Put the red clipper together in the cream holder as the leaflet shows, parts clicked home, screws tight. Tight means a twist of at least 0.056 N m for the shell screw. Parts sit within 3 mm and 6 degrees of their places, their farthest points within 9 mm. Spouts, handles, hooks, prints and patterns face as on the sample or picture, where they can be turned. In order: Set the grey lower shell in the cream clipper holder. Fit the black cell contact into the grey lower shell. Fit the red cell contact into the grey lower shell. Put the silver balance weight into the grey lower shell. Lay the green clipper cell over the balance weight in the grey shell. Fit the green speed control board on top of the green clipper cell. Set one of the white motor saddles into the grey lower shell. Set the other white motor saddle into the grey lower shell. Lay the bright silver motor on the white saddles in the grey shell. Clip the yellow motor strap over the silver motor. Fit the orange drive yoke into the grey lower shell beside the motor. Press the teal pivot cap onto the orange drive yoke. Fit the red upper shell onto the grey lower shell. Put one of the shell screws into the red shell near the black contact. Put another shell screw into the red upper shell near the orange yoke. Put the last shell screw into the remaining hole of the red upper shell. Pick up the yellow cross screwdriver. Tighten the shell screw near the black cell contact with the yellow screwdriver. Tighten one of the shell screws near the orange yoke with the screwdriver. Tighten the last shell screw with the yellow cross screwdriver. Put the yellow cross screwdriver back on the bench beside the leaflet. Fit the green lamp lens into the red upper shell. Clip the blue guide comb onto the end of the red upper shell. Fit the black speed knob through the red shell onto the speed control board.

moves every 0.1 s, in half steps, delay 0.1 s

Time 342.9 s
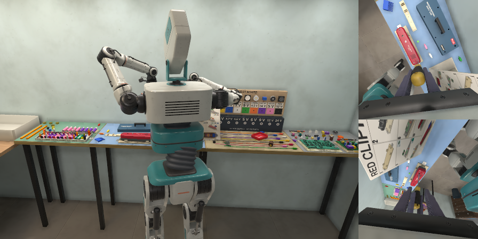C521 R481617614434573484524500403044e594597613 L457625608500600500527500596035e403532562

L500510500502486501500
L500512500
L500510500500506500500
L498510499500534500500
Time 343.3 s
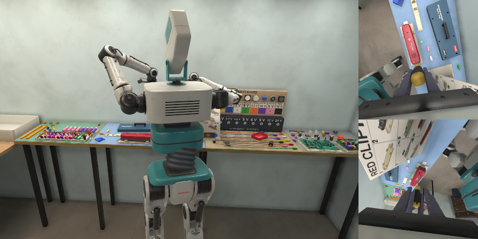C521 R481617614434573484524500403044e594597613 L457626608499600500515500599035e406530562

L497510498500562500500
L497510498501576498500e477526509
L497510498500580500500e478524507
L497510498500580500500e480526508
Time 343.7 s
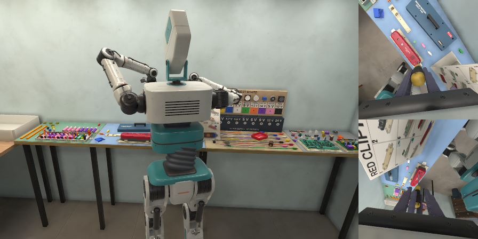C521 R481617614434573484524500403044e594597613 L457626607500600500551500586035e402533563

L494510498500580500500e478526507
L494510498500580500500e481524507
L496510499500580500500e483526508
L496510499500580500500e483526508
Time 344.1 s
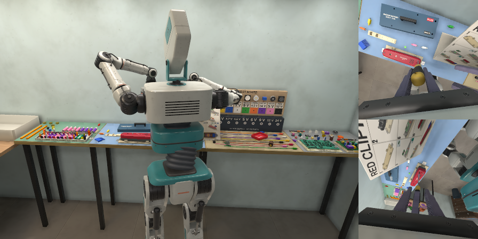C521 R481617614434573484524500403044e594597613 L456626607500600500591500542035e398538564

L494510501500580500500e484524506
L494510501500580500500e486524507
L493510503500580500500e486524507
L493510503500580500500e487524506
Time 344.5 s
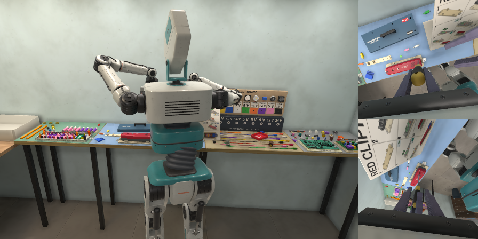C521 R481617614434573484524500403044e594597613 L456626607500600500597500477035e395543565

L495510504500580500500e488524507
L495510504500580500500e490524508
L495510504500578500500e491522506
L497510505500578500500e491520506
